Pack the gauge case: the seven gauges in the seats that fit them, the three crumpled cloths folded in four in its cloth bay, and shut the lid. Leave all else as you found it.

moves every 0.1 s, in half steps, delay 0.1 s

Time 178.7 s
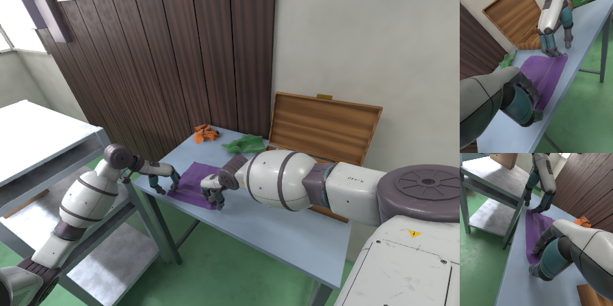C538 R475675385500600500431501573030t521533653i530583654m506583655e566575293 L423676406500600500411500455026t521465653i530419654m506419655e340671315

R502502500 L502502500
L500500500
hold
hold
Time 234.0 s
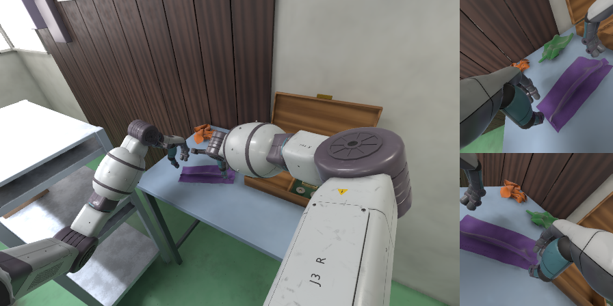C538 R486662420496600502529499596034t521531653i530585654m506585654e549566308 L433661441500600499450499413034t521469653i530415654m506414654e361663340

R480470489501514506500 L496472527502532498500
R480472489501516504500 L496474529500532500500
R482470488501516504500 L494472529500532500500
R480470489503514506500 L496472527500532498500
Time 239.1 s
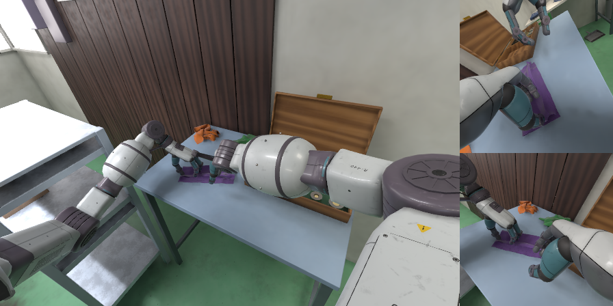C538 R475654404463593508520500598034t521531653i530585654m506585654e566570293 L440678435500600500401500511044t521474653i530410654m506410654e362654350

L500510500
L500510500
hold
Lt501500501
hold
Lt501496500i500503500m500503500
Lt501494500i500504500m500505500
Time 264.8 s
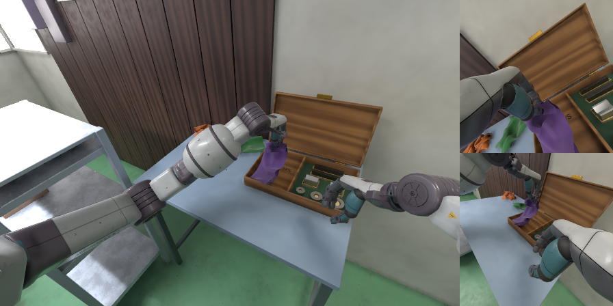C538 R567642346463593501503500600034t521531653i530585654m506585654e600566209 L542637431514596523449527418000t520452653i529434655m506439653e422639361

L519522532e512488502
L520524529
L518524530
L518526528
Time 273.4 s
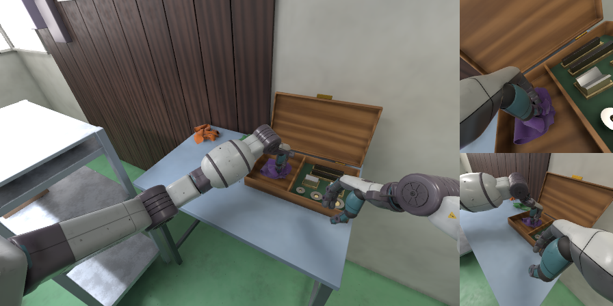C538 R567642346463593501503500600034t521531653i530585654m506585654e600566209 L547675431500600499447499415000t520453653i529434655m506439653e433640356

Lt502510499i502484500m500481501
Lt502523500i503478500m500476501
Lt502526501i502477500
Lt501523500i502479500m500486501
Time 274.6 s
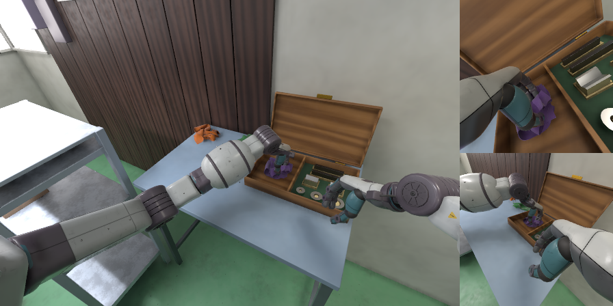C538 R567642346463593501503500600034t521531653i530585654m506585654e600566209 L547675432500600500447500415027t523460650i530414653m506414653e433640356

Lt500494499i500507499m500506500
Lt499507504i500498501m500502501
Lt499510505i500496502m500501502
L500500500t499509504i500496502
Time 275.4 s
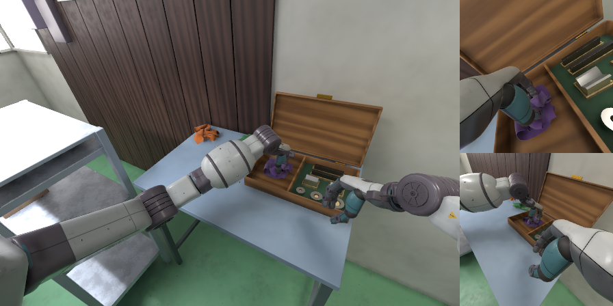C538 R567642346463593501503500600034t521531653i530585654m506585654e600566209 L547675432500600499447499415018t522459652i529420654m506421654e433640356

Lt500503501
hold
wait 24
L500492500
L500482500
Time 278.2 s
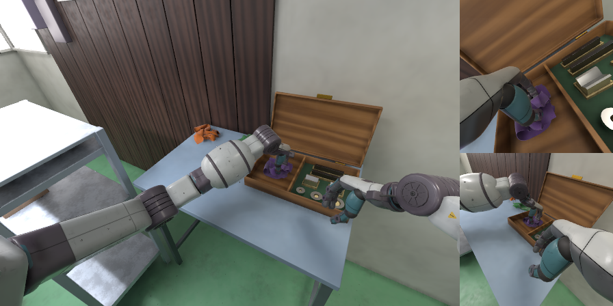C538 R567642346463593501503500600034t521531653i530585654m506585654e600566209 L547675431500600499447499415021t521462653i529419654m506422655e433640356

L500468500
L500460500
L497458505
L493460509
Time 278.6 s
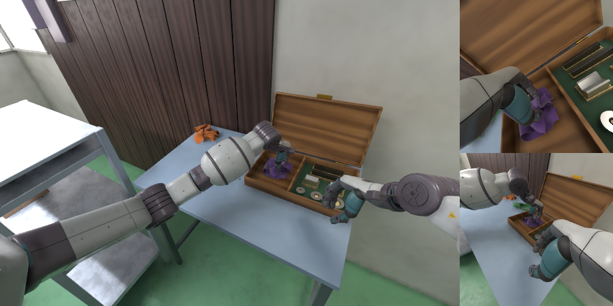C538 R567642347463593501503500600034t521531653i530585654m506585654e600566209 L547668432500600500447500415022t521462653i529418654m506422655e434638357

L488464516
L487466520
L483468525
L481470525t500505500i500499500m500495500
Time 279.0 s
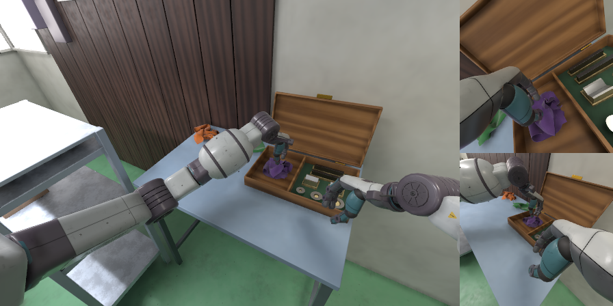C538 R567642346463593501503500600034t521531653i530585654m506585654e600566209 L544661435500600499447500415022t521462653i529418654m506422655e433635360

L481468525t500509500i500496500m500492500
L483468525502498500500t500511500i500492500m500489500
L484466527t500509500i500492500m500491500
L481470525
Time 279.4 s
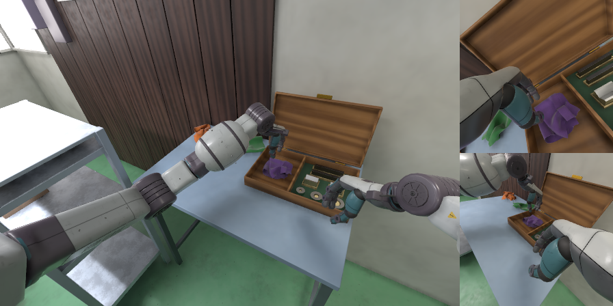C538 R567642346463593501503500600034t521531653i530585654m506585654e600566209 L541655439500600500448500415035t521470653i529414654m506414655e432632362

L479470525
L481470525
L487474520
L490482514
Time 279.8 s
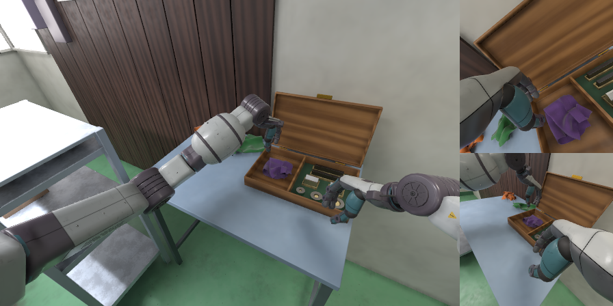C538 R567642347463593501503500600034t521531653i530585654m506585654e600566209 L537648445500600500448500415046t521475653i529409654m506409655e431627365

L495492507
hold
hold
hold
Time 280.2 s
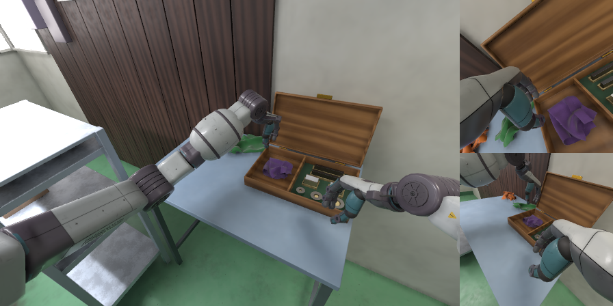C538 R567642346463593501503500600034t521531653i530585654m506585654e600566209 L536646447500600500448500415046t521475653i529409655m506409655e430627365

L483498508t500497500i500503500m500504500
L460498520502500500500t500495500i500505500m500505500e465502511
L434498535e446506516
L417498542502500498500t500494499i500504499m500502499e435510515
L408498547502500498500t500501500i500501500m500501500e431512514
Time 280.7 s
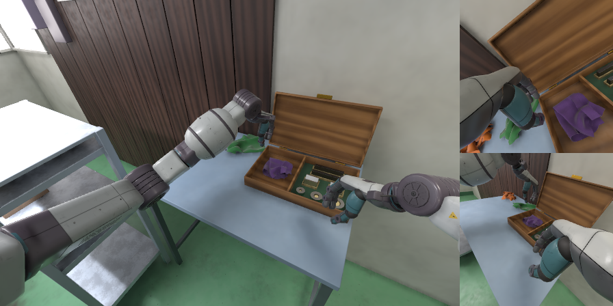C538 R568642346463593501503500600034t521531653i530585654m506585654e600566209 L527646451500600501448501415037t521470653i529413654m506413655e421628368

L410496547502500498500t500500501i500501500m500501500
L411498545502500498500t501494499i500504499m500503499
L411502545502500498500t500501500i501500500m499500500
L410506547504500497500t500501500m500499500
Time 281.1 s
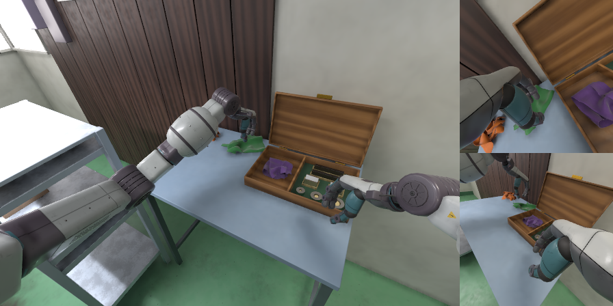C538 R567642346463593501503500600034t521531653i530585654m506585654e600566209 L508645461502600503448504415031t522467653i529417654m506416654e408630370

L410510547i500497501
L410514547502500500500
L412512547504500499500
L412512547504500497500e440500502
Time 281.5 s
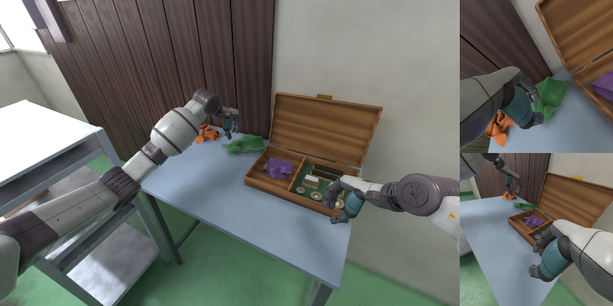C538 R567642346463593501503500600034t521531653i530585654m506585654e600566209 L492647469503600505448505415036t521470653i530414654m506414654e398631370

L413514544504500497500e442500502
L428510536e454498500
L449508525502500498500
L474502516
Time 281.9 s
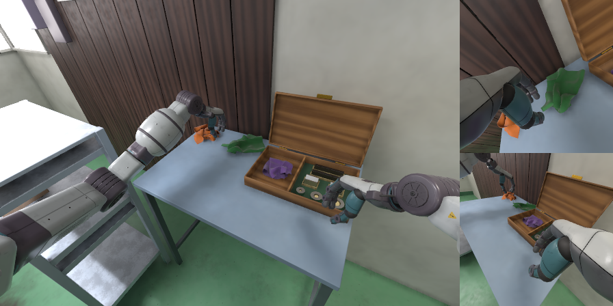C538 R567642346463593501503500600034t521531653i530585654m506585654e600566209 L473650479504600507448508415036t521470653i530414655m506414654e386631370

hold
hold
hold
L505510505t500501500i500499500m500499500
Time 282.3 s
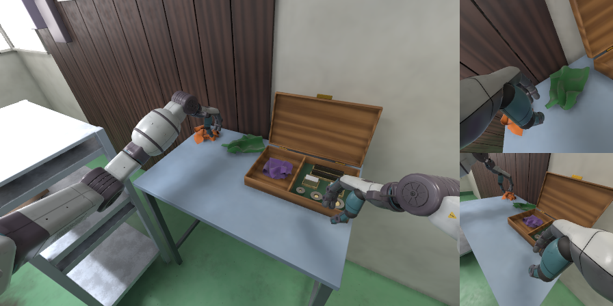C538 R567642346463593501503500600034t521531653i530585654m506585654e600566209 L471650480505600507448509415036t521470653i530414655m506414654e385631370

L510520515
L517534524
L522540529t500501500
L526544531
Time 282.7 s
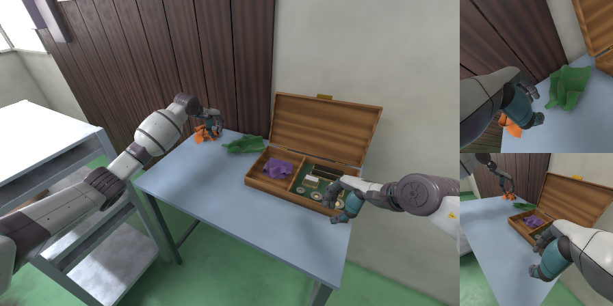C538 R567642346463593501503500600034t521531653i530585654m506585654e600566209 L474655483505600507448509415037t521470653i530413655m506413654e390630371

L524546529
L519550524
L513552518
L508544513
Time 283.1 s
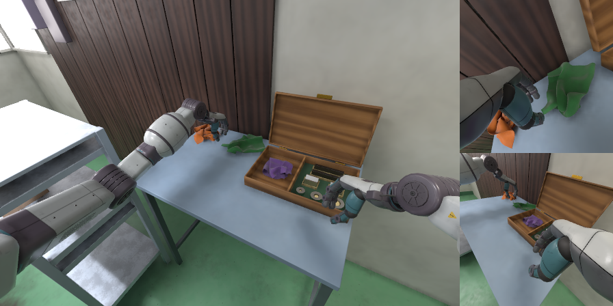C538 R567642346463593501503500600034t521531653i530585654m506585654e600566209 L478665489505600507448508415038t521471653i530413655m506413654e398629371

L505534507
L502518502
hold
L500500500
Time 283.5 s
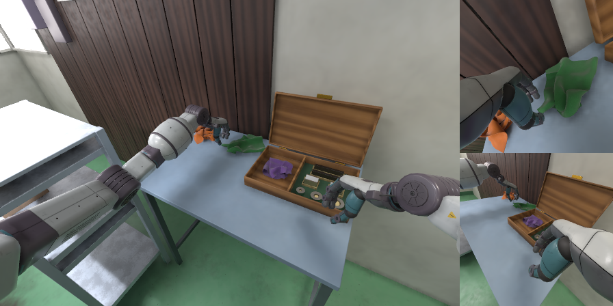C538 R567642347463593501503500600034t521531653i530585654m506585654e600566209 L479671490505600507448509415038t521471653i530413655m506413654e399630371

hold
hold
L500506502
L500512502
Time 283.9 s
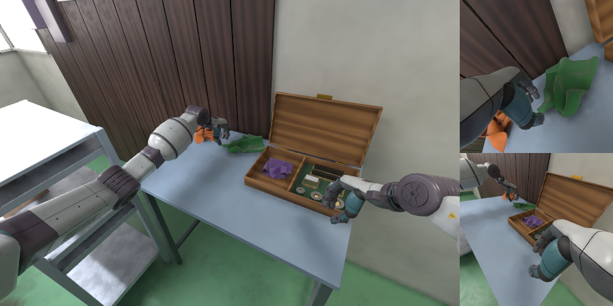C538 R567642346463593501503500600034t521531653i530585654m506585654e600566209 L479671490505600508448509415038t521471653i530413655m506413654e400630371

L500520502
L500522502
L501522504
L501516504
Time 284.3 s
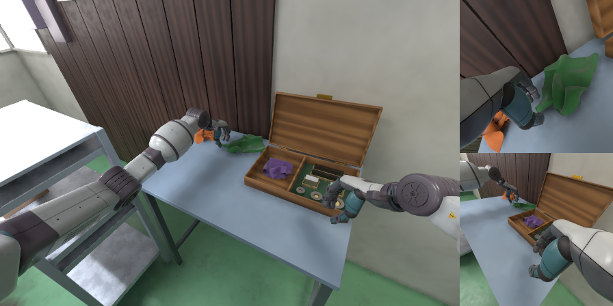C538 R567642346463593501503500600034t521531653i530585654m506585654e600566209 L479675491505600507448509415038t521471653i530413655m506413654e401631370

L500508502
hold
L500500500500498502500
hold
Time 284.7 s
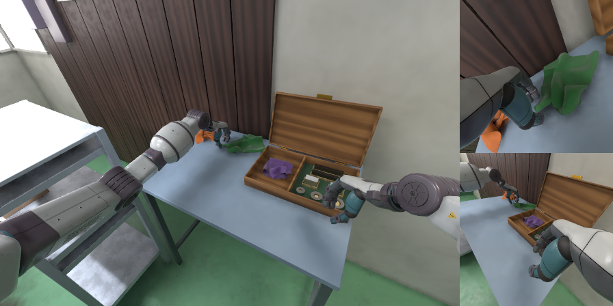C538 R567642346463593501503500600034t521531653i530585654m506585654e600566209 L479676491505600507448509415038t521471653i530413655m506413654e401631370

L500500500500500500500
hold
hold
hold
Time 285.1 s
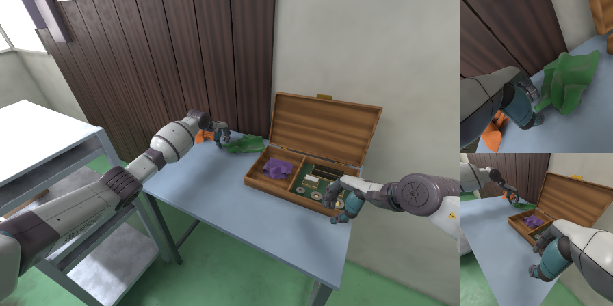C538 R567642346463593501503500600034t521531653i530585654m506585654e600566209 L479676491504600507448509415038t521471653i530413655m506413654e401631370

hold
L500502500
L500504500
L500506500
L500506500
hold
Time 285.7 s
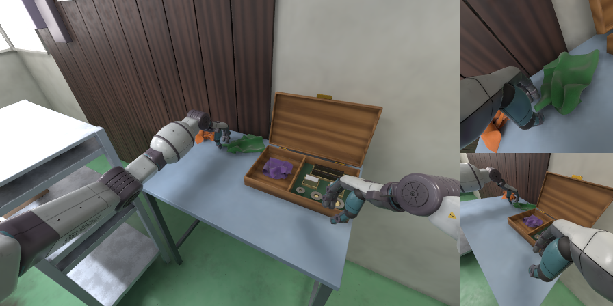C538 R567642346463593501503500600034t521531653i530585654m506585654e600566209 L479677491504600507448509415038t521471653i530413655m506413654e401631370

L500502500
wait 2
Lt500498500i500503500m500503500
Lt500496500i500505500m500504500
Li500505500m500504500
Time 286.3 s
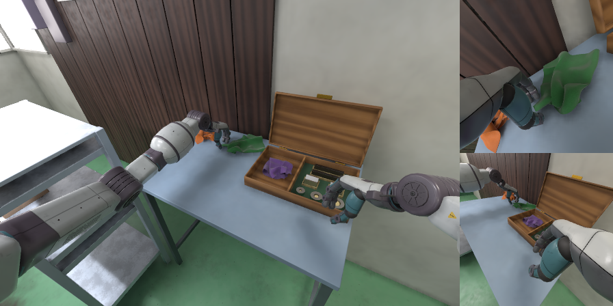C538 R567642346463593501503500600034t521531653i530585654m506585654e600566209 L479677491504600507448509415034t521470653i530415655m506415654e401631370

Lt500496500i500505500m500504500
Lt500497500i500505500m500504500
Lt500497500i500505500m500504500
Lt500497500i500505500m500504500
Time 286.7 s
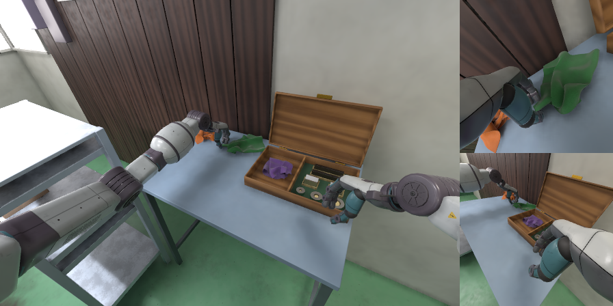C538 R567642346463593501503500600034t521531653i530585654m506585654e600566209 L479677491504600507448509415025t521466653i530422655m506420654e401631370

Lt500496500i500505500m500504500
Lt500496500i500505500m500504500
Lt500496500i500505500m500505500
Lt500496500i500506500m500505500
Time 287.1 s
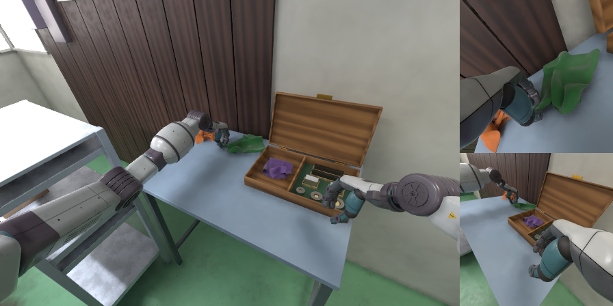C538 R567642346463593501503500600034t521531653i530585654m506585654e600566209 L479677491504600507448509415015t522462653i530428655m506425654e401631370

Lt500496500i500506500m500505500
L500502500t500496500i500506500m500505500
L500504500t500496500i500506500m500505500
Lt500496500i500506499m500505500
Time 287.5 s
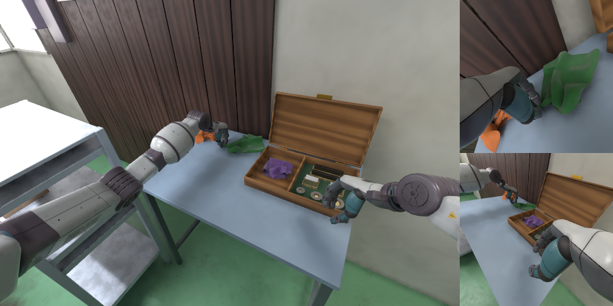C538 R567642346463593501503500600034t521531653i530585654m506585654e600566209 L479678491504600507448509415004t522457653i530434655m506432654e401631370

L500506502t500496500i500506499m500505500
Lt500495500m500505500
Lt500494500m500505500
L500506500t500493500
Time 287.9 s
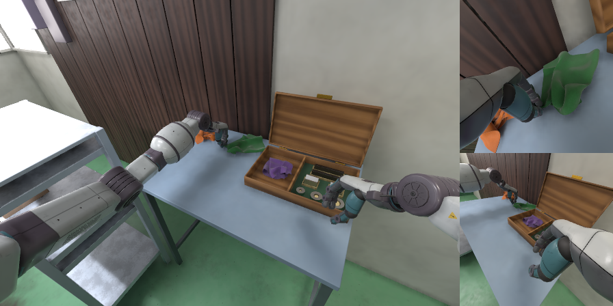C538 R567642346463593501503500600034t521531653i530585654m506585654e600566209 L479677491504600507448509415000t522456654i530436655m506437655e402631370

Lt500496499i500503499m500501500
L500506502t501483495i499512496m500504498
L500506502t503471488i499521491m501509495
Lt505461483i498527488m501511494
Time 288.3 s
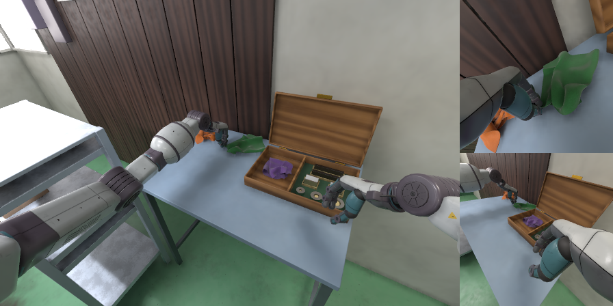C538 R567642346463593501503500600034t521531653i530585654m506585654e600566209 L479677491504600507448509415000t520454654i528436655m506442653e402631370

Li500527487
hold
hold
hold
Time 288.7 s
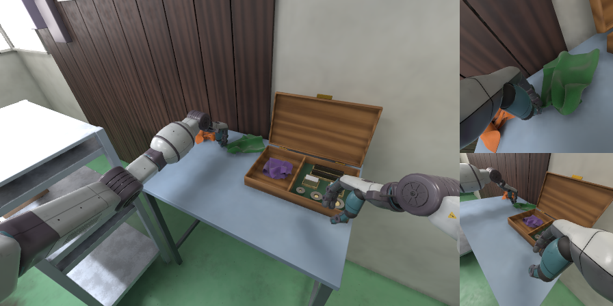C538 R567642346463593501503500600034t521531653i530585654m506585654e600566209 L479678491504600508448509415000t521452654i530436655m506445652e402631370

hold
hold
hold
hold
L500506500
hold
hold
Lt505464483
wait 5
L500494500
L500484498
L497466494
L495456491
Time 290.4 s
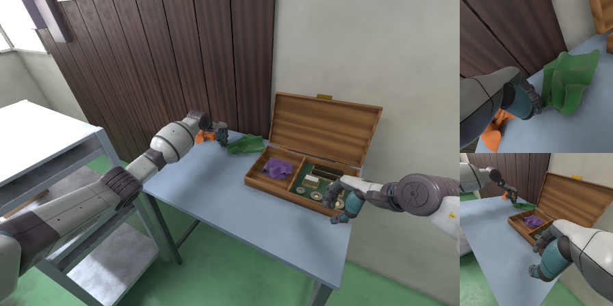C538 R567642347463593501503500600034t521531653i530585654m506585654e600566209 L479676491504600507448508415000t521452654i530436655m506445652e400631370

L490452485502500498500
L487454480504500497500
L483458478504500497500
L481460480504500497500
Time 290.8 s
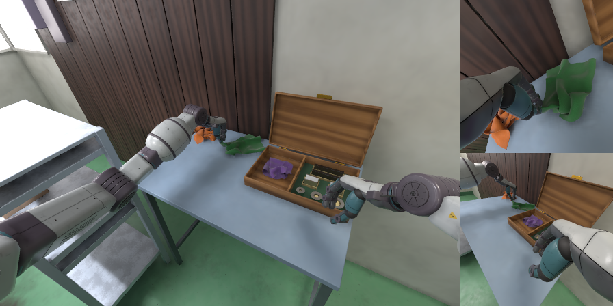C538 R567642346463593501503500600034t521531653i530585654m506585654e600566209 L477667488505599509448511415000t521452654i530436655m506445652e396632370

L486468484504500497500
L488476488
L495488493
hold
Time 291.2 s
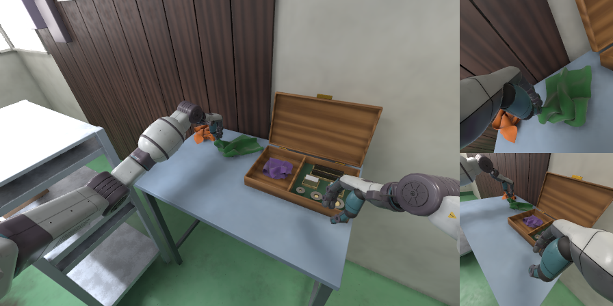C538 R567642346463593501503500600034t521531653i530585654m506585654e600566209 L474660485507599512449514415000t521452654i530436655m506445652e389635368

hold
L500500500
hold
hold
hold
